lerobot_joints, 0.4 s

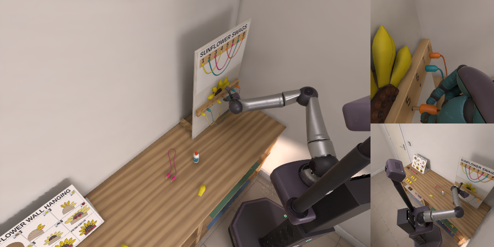R joints 11 75 73 90 49 -85 -15, 673 234 1077, 64 32 -70, 46 -89 1, 3, tips 15 33 125, 16 60 126, 7 43 69, -9 41 61, -22 40 55. Torso joints 802. Base. Camera -260 686 2096, 61 -12 -79, -20 -98 -1
{"j1.pos": 10.7, "j2.pos": 74.7, "j3.pos": 73.3, "j4.pos": 90.4, "j5.pos": 49.3, "j6.pos": -84.7, "j7.pos": -14.6, "grip.pos": 3, "thumb_x.pos": 15.3, "thumb_y.pos": 33.3, "thumb_z.pos": 124.7, "index_x.pos": 15.8, "index_y.pos": 59.7, "index_z.pos": 125.8, "middle_x.pos": 6.6, "middle_y.pos": 43.3, "middle_z.pos": 68.6, "ring_x.pos": -9.5, "ring_y.pos": 40.8, "ring_z.pos": 60.6, "little_x.pos": -21.6, "little_y.pos": 40.4, "little_z.pos": 55.2, "t1.pos": 801.8, "forward.pos": 0.0, "left.pos": 0.0, "turn_left.pos": 0.0}

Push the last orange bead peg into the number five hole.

{"j1.pos": 10.2, "j2.pos": 75.1, "j3.pos": 73.5, "j4.pos": 89.3, "j5.pos": 49.0, "j6.pos": -84.5, "j7.pos": -15.2, "grip.pos": 0, "thumb_x.pos": 15.8, "thumb_y.pos": 40.6, "thumb_z.pos": 122.6, "index_x.pos": 16.8, "index_y.pos": 52.8, "index_z.pos": 123.7, "middle_x.pos": 6.5, "middle_y.pos": 43.2, "middle_z.pos": 69.0, "ring_x.pos": -9.6, "ring_y.pos": 40.4, "ring_z.pos": 60.7, "little_x.pos": -21.4, "little_y.pos": 40.4, "little_z.pos": 55.2, "t1.pos": 801.0, "forward.pos": 0.1, "left.pos": 0.2, "turn_left.pos": 0.0}
